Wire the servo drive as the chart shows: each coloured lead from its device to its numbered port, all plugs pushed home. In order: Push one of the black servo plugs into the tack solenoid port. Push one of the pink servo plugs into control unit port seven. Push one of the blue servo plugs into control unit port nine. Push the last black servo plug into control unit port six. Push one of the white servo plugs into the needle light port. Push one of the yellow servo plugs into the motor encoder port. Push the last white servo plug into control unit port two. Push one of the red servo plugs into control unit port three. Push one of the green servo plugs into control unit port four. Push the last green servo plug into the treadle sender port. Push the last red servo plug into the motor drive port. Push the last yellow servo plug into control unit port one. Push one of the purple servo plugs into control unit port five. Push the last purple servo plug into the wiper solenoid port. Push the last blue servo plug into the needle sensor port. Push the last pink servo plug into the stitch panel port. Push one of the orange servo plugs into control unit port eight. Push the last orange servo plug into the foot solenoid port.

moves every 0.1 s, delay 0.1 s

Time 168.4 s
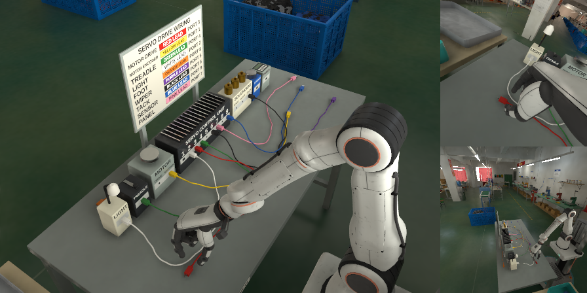C542 R478761417490597476409501541020t521538676i521597678m509562605r486557594l470555584e568618389

R499513495i500495500
R500511499t500504500i500494500
R501509500t500504500i500494500
R501507500t500504500i501494500
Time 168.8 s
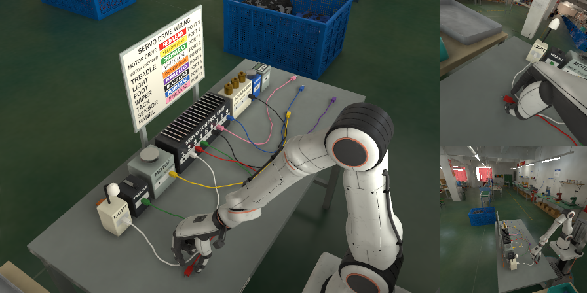C542 R477766415490596475409501543013t521542677i521591678m509562605r486557594l470555584e563620391

R501505500t500504500i501494500
R501503500t500504500i501494500
R501502500t500504500i500494500
Rt500504500i501494500
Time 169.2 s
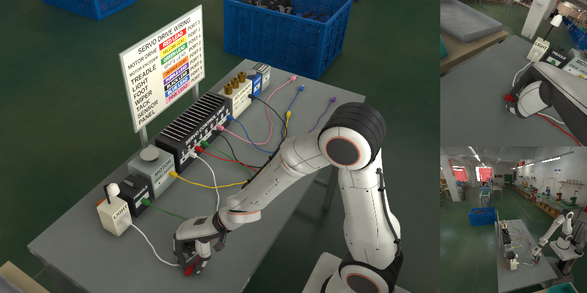C542 R477769415489596475410501543005t521547677i523583678m509562605r486557594l470555584e562620393

Rt500501500i500498500
Rt500508498i501492497m500500498r500501498l500501499
Rt501516495i502484494m500499495r500500496l501500496
Rt502521493i504480492r500500496l501501496
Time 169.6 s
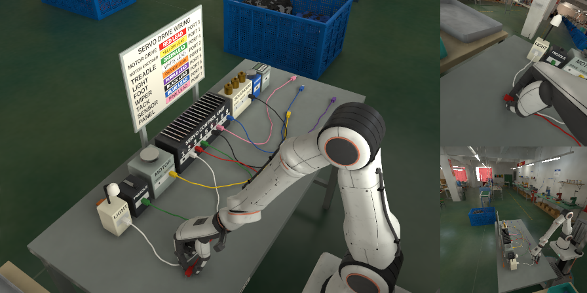C542 R477769415489596475410501543002t521548677i523581678m509562604r486557593l470556584e562620393

Rm500500495r500500496l501501496
Rt502517495i503483494m500500495r500500496l501501496
Rt501510497i500489496r500500496
R500497500t501509498i500490497m500500496r499501496l500501497
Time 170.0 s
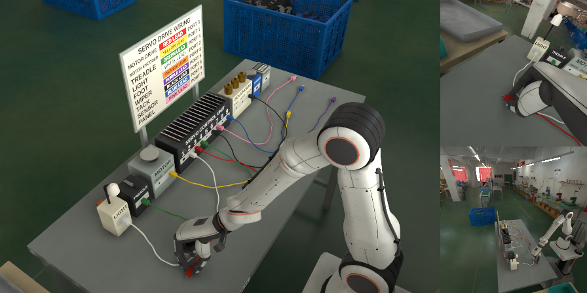C542 R477769415489596475410501543001t521549676i524580678m509561597r486557588l471557578e562620393

R501491501m500500496r499501496l500501497
R501485502500501500500m500500496r499501496l500501497
R500479503500502500500t502510497i502491497m500500496r500501496l500501497
R499477506501504499500t502512496i502489496m500501497
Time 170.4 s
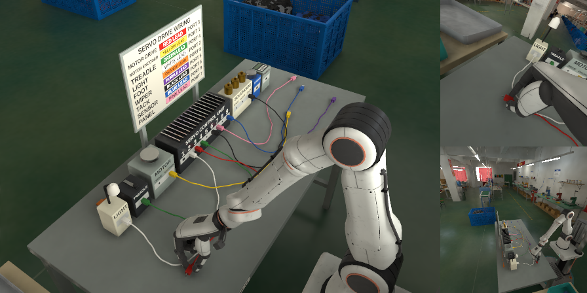C542 R477764416489596475410501544002t521548677i523580678m509562593r486558583l470558575e567619389

R497479513502509499500t502514496i502487496m500501497r500502498l500501498
R495482520502513499500t502516495i502485494m500502498l500501499
R495488524502516498500t503518495i503482494r499502499
R494491527502518498500t503520494i503480493r499502499
